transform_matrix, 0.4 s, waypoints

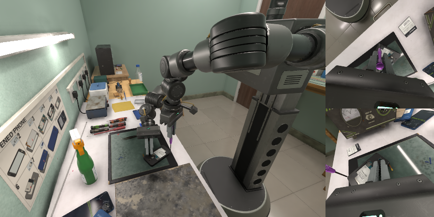R 618 155 29, 5 86 -51, 100 -5 0, 8. L 519 151 121, 0 0 -100, 67 74 0, 16. Camera 636 651 521, -14 -87 -48, -99 16 0
right matrix: 0.024 0.999 0.048 0.618 0.511 -0.054 0.858 0.155 0.859 0.004 -0.512 0.029; gripper: 0.008
left matrix: -0.744 0.669 0.002 0.519 0.669 0.744 0.003 0.151 0.000 0.004 -1.000 0.121; gripper: 0.016

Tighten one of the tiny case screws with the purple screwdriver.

right matrix: 0.028 0.998 0.047 0.618 0.518 -0.055 0.854 0.155 0.855 0.001 -0.518 0.026; gripper: 0.009
left matrix: -0.916 0.401 0.001 0.519 0.401 0.916 0.003 0.151 0.000 0.003 -1.000 0.116; gripper: 0.000
